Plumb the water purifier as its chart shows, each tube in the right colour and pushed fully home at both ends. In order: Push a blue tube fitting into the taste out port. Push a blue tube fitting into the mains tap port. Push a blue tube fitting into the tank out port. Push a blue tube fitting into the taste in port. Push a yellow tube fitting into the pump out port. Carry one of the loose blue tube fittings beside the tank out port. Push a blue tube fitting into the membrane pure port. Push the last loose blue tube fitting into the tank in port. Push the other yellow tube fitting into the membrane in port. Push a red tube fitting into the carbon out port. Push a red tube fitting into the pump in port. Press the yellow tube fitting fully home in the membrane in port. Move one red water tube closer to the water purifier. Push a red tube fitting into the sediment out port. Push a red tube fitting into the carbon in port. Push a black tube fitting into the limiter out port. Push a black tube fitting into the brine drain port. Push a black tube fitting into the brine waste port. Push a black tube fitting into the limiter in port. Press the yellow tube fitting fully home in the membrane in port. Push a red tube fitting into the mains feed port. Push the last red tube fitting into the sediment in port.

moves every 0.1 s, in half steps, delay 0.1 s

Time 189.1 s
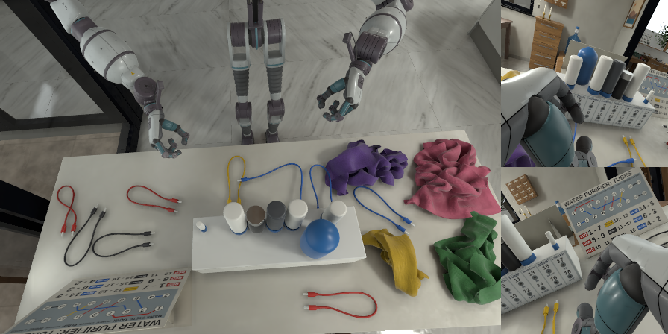C564 R427703368575556464462492408012t524536633i526581635m509555593e329624486 L549679384425561475478511597012t524464633i526419635m509445593e640679520

R485500505498496499500e497510527
R486496503498496499500e499514528
R487498506499496497500e499516531
R484498506499496497500e500518533
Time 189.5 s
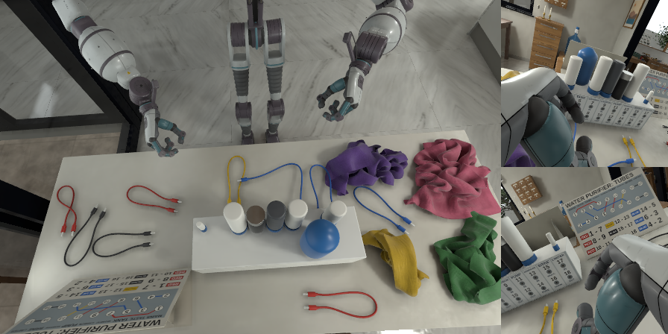C564 R425703369576555466465492407012t524536633i526581635m509555593e328626490 L549679384425561475478511597012t524464633i526419635m509445593e640679520

R482496505498496499500e500516533
R484500506498496499500e501518532
R484496506498496499500e502518534
R484498506498496499500e504520531
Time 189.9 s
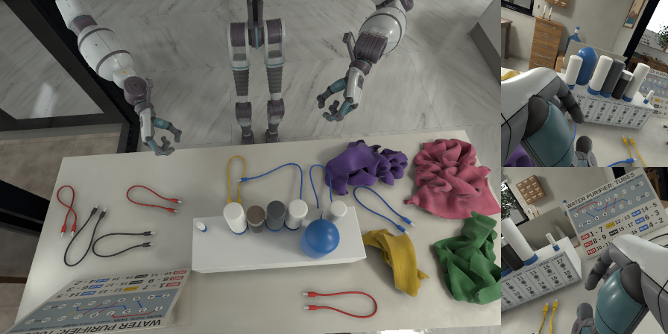C564 R421702371578554469468491406012t524536633i526581635m509555593e329630498 L549679384425561475478511597012t524464633i526419635m509445593e640679520

R484498506498496499500e505520529
R484498506498496499500e505522529
R484496506498496499500
R484500506498496499500
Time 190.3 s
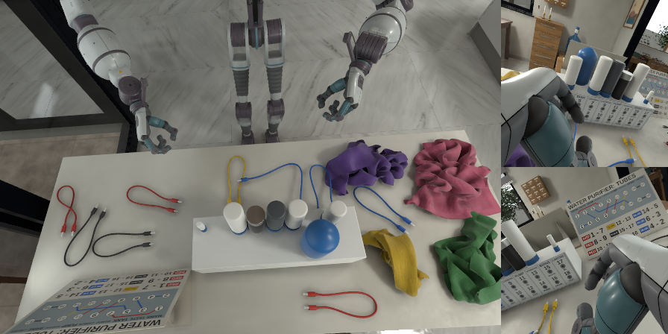C564 R418701372579553470471490405012t524536633i526581635m509555593e329633503 L549679384425561475478511597012t524464633i526419635m509445593e640679520

R483494504498496499500
R468496513498490496500
R439492525496482495500e526560574
R415492536494476494500e524546570
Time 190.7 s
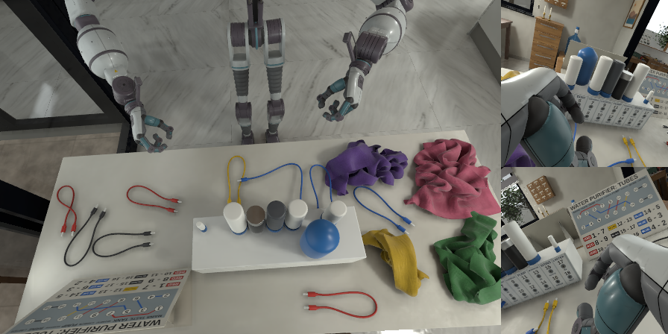C564 R414701374581552473475490404012t524536633i526581635m509555593e331639511 L549679384425561475478511597012t524464633i526419635m509445593e640679519

R407484538491472492500e516526549
R410486537491472492500e514524530
R417486532494474491500e510518518
R431490527497478493500e506514502
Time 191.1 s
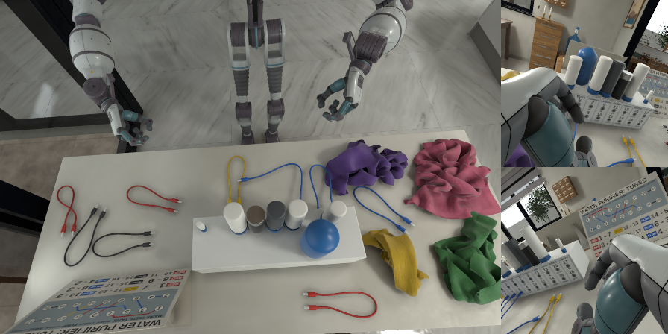C564 R393697383588546488495484401012t524536633i526581635m509555593e335647523 L549679384425561475478511597012t524464633i526419635m509445593e640679520

R447490520496482495500e502506494
R465494513498488496500e502506494 L495506497
R484498506e500502493 L482518491501500498500
L467530481503500499500
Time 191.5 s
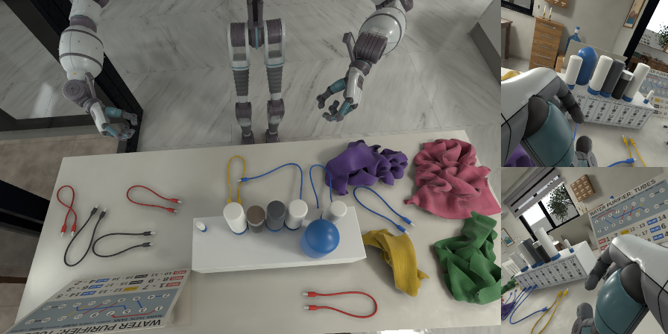C564 R384696388590544496504482402012t524536633i526581635m509555593e336648523 L548680384425562475478511597012t524464633i526419635m509445593e640679519

R501500498 L453542472504500498500
L443552466505502496500
L436558463505502496500
L432562461504500498500
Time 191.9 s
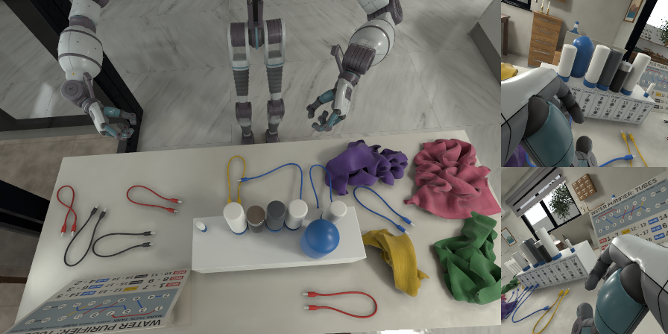C564 R383695388590543497505483402012t524536633i526581635m509555593e336647523 L537690378426564478479509597012t524464633i526419635m509445593e628691509

L431564463504498498500
L429562462505500496500
L429562462505500496500
L431562460505500496500
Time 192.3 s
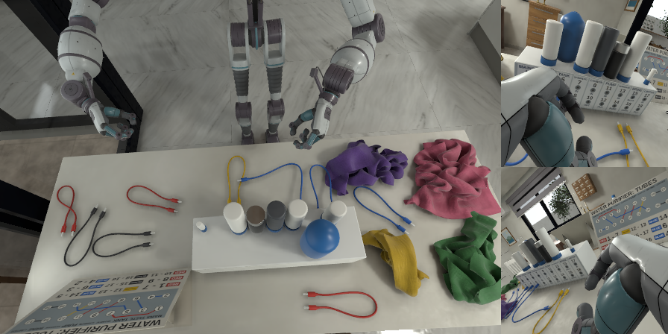C564 R383695388590543497505483402012t524536633i526581635m509555593e336647522 L524702371427566480479506598012t524464633i526419635m509445593e616699503

L431564463505500496500
L431562463505500496500
L429562462505500496500
L434560462
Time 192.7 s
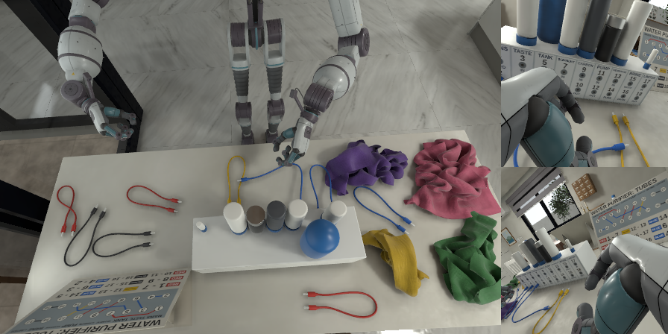C564 R383695388590543497505483402012t524536633i526581635m509555593e336647522 L509715362429568484480503598012t524464633i526419635m509445593e601707494

L439556466502500497500
L449548472504500498500
L462534478502498497500
L475524487
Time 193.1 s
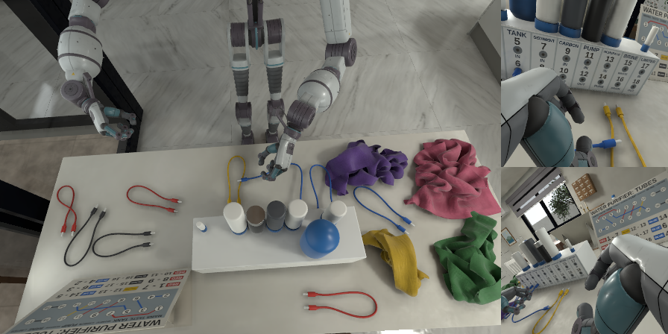C564 R383695388590543497505483402012t524536633i526581635m509555593e336647523 L495728354430570486481500598012t524464633i526419635m509445593e586711485

L489512495
L498502499500500500500
hold
hold
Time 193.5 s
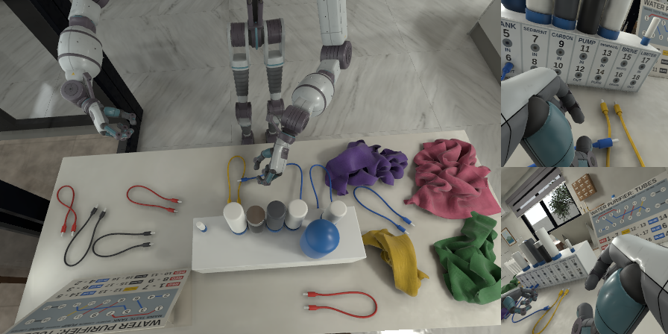C564 R383695388590543497505483402012t524536633i526581635m509555593e336648523 L492730353431571486481500598012t524464633i526419635m509445593e584711485

hold
hold
R502502501 L503500499
L503502499
hold
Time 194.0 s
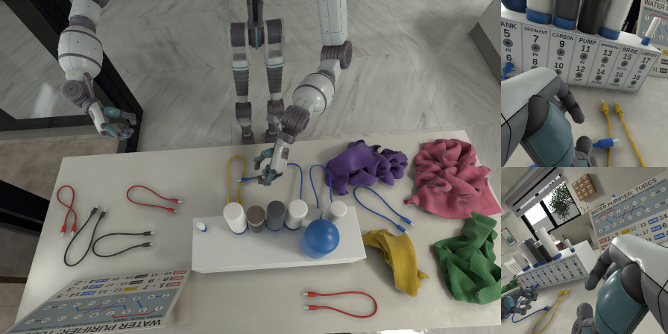C564 R383696388590543497505483402012t524536633i526581635m509555593e336648523 L493730353431571486481500598012t524464633i526419635m509445593e584711485

hold
hold
L482508498
L466516497
L456524495
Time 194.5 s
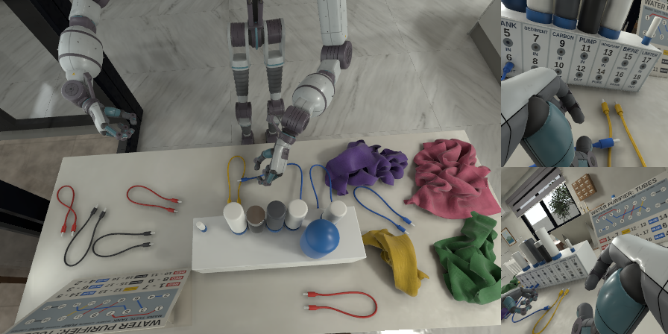C564 R384696388590543497505483402012t524536633i526581635m509555593e336648523 L492731353431571486481500598012t524464633i526419635m509445593e583712485

L455528492
L464532496e471508493
L478530498e483506496
L491522499502498501500e490502501
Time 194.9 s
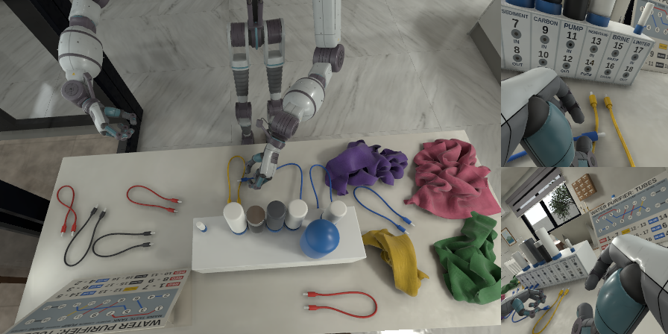C564 R383696388590543497505483402012t524536633i526581635m509555593e336648523 L482738352431571487481500598012t524464633i526419635m509445593e575714483

L498512499e494500501
L502510501e499500502
L501514503e498502503
hold
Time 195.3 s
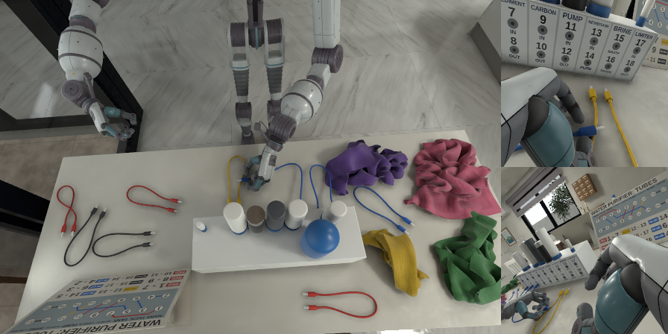C564 R384696388590543497505483402012t524536633i526581635m509555593e336648523 L481741352430571487480499598012t524464633i526419635m509445593e575714484

hold
hold
hold
Lt500499500i500502500
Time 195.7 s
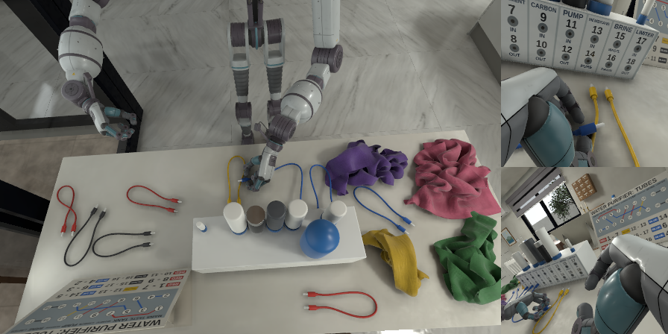C564 R384696388590543497505483402012t524536633i526581635m509555593e336648523 L481741352430571486480499598012t524464633i526419635m509445592e574714484

Lt500496500i500505500
Li501505500
Li501505500
Lt500498500i501505500
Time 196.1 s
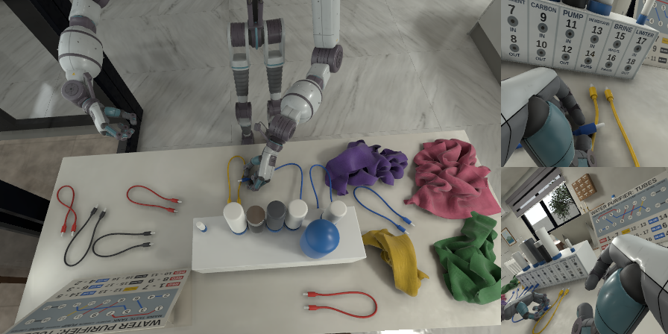C564 R383696388590543497505483402012t524536633i526581635m509555593e336648523 L481741352431571486480499598007t524461633i526423635m509445592e574714484

Lt500498500i500505500
Lt500497500i500505500
Lt500496500i500499500
Lt500500499i500501499
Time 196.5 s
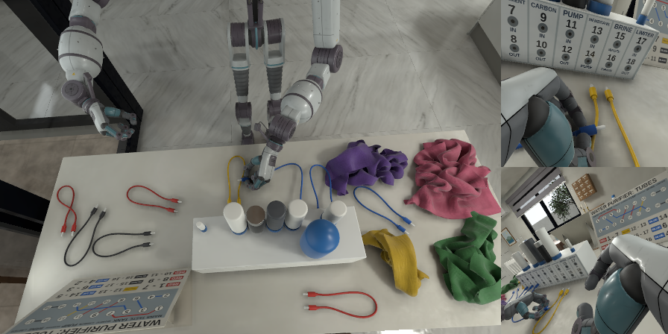C564 R384696388590543497505483402012t524536633i526581635m509555593e336648523 L481741352431571486480499598002t524459633i527429636m509445592e574714484

Lt501492496i502509495m500500498
Lt502484492i503517491m500501496
Lt503478488i504521487
Lt503480490i504520488m500500496
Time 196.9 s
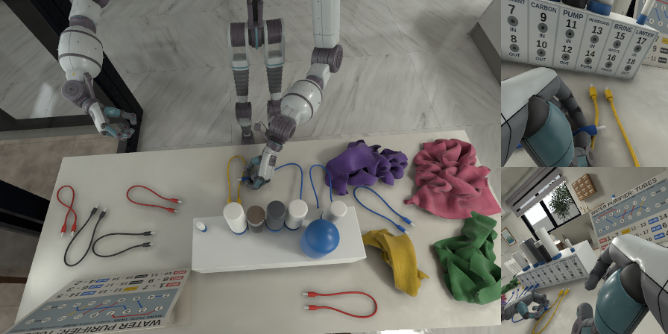C564 R383696388590543497505483402012t524536633i526581635m509555593e336648523 L481741352430571486480499598000t524458633i527429635m509446590e574714484

Lt502484492i503517490m500500496
Lt501488494i502513493m500500496
Lt501490495i500510494m500500496
Lm500500496
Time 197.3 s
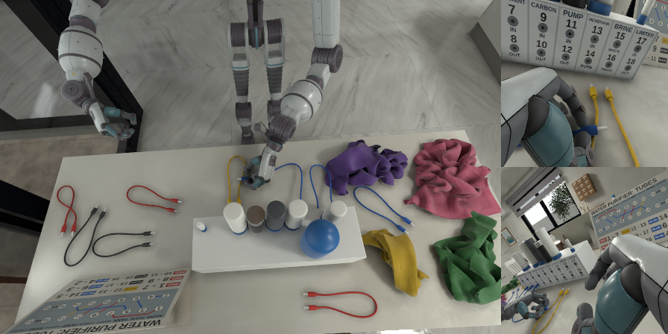C564 R384696388590543497505483402012t524536633i526581635m509555593e336648523 L481741352431571486480499598000t524457633i530430636m509446585e574714484

Lm500500496
hold
L500498500m500499497
hold
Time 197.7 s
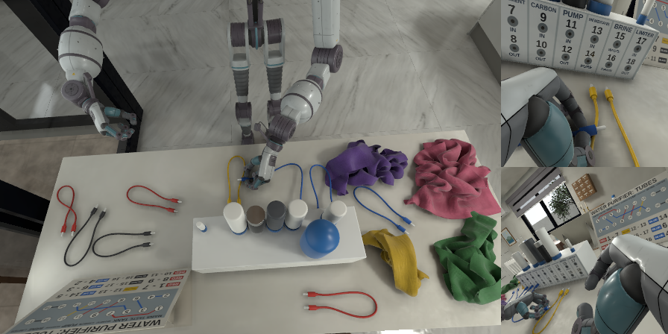C564 R383696388590543497505483402012t524536633i526581635m509555593e336648523 L481741352430571486480499598000t524457633i527430636m509446580e574714484

hold
hold
hold
hold
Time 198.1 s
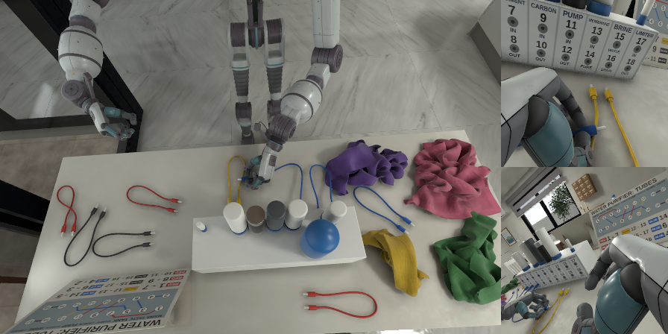C564 R383696388590543497505483402012t524536633i526581635m509555593e336648523 L481741352430571486480499598000t524457633i527430636m509445579e574714484

hold
L494486498
L493468500500498500500
L512456510499488497500
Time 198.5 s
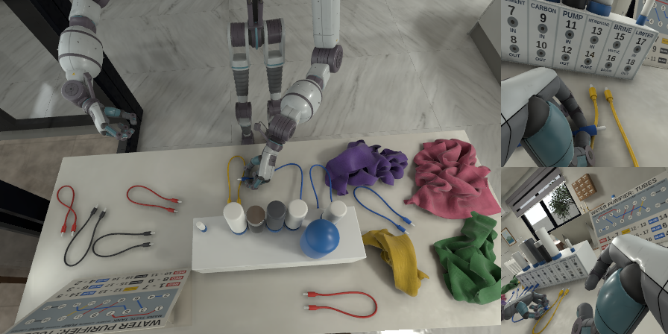C564 R384696388590543497505483402012t524536633i526581635m509555593e336648523 L481739352430570486480499598000t524457633i527430636m509445579e573714483

L540458526500478496500e499510542
L565466539503468495500i502512493m500499500e515510557
L586472543502464494500t501487494i503514492e506510573
L591478547503462495500t501485493i503516490e488514585
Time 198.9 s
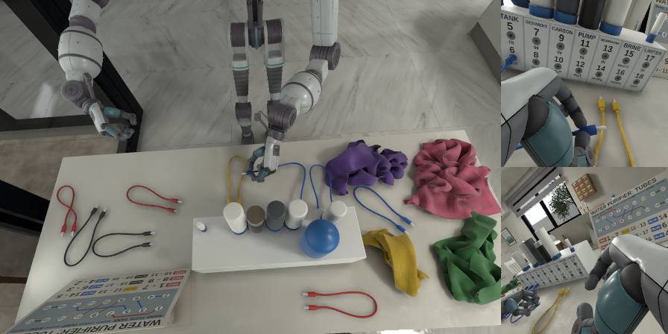C564 R383696388590543497505483402012t524536633i526581635m509555593e336648523 L491731357436573475463499593000t524457633i527430636m509444579e574716496

L591480547503462495500t502483492i504518489e484510580
L590482546504462493500t502481490i502520487e510502561
L591478544504460493500t503479488i501521485e514498552
L592480542504460493500e494502553
